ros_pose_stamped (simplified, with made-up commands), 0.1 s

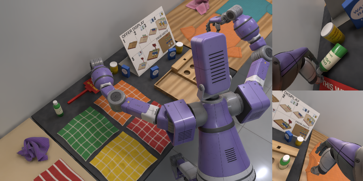R 637 -298 213, 0 0 -100, 96 27 0, 48, tips 15 15 125, 24 78 126, 6 78 125, -10 40 66. L 711 485 34, 13 35 -93, -94 35 0, 26, tips 15 -19 124, 15 -75 126, 6 -43 75, -10 -40 66. Base. Camera -501 544 1256, 62 -17 -77, -31 -95 -3
right_pose: {position: {x: 0.6369, y: -0.2979, z: 0.2126}, orientation: {x: 0.603, y: 0.798, z: -0.001, w: 0.000}}
right_gripper: {position: 0.0478}
right_thumb: {thumb_x: 0.0147, thumb_y: 0.0152, thumb_z: 0.1250}
right_index: {index_x: 0.0240, index_y: 0.0781, index_z: 0.1257}
right_middle: {middle_x: 0.0059, middle_y: 0.0780, middle_z: 0.1254}
right_ring: {ring_x: -0.0100, ring_y: 0.0403, ring_z: 0.0659}
left_pose: {position: {x: 0.7112, y: 0.4848, z: 0.0344}, orientation: {x: -0.562, y: 0.805, z: 0.107, w: 0.157}}
left_gripper: {position: 0.0258}
left_thumb: {thumb_x: 0.0150, thumb_y: -0.0186, thumb_z: 0.1240}
left_index: {index_x: 0.0153, index_y: -0.0754, index_z: 0.1256}
left_middle: {middle_x: 0.0060, middle_y: -0.0434, middle_z: 0.0745}
left_ring: {ring_x: -0.0100, ring_y: -0.0403, ring_z: 0.0660}
base: {forward: 0.0000, left: 0.0000, turn_left: 0.000}

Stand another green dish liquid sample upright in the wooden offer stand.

right_thumb: {thumb_x: 0.0148, thumb_y: 0.0159, thumb_z: 0.1250}
right_index: {index_x: 0.0239, index_y: 0.0781, index_z: 0.1257}
right_middle: {middle_x: 0.0058, middle_y: 0.0781, middle_z: 0.1253}
right_ring: {ring_x: -0.0100, ring_y: 0.0406, ring_z: 0.0654}
left_pose: {position: {x: 0.7114, y: 0.4868, z: 0.0284}, orientation: {x: -0.561, y: 0.805, z: 0.107, w: 0.157}}
left_gripper: {position: 0.0260}
left_thumb: {thumb_x: 0.0150, thumb_y: -0.0180, thumb_z: 0.1241}
left_middle: {middle_x: 0.0059, middle_y: -0.0435, middle_z: 0.0741}
left_ring: {ring_x: -0.0100, ring_y: -0.0400, ring_z: 0.0662}
base: {forward: -0.0003, left: 0.0000, turn_left: 0.000}
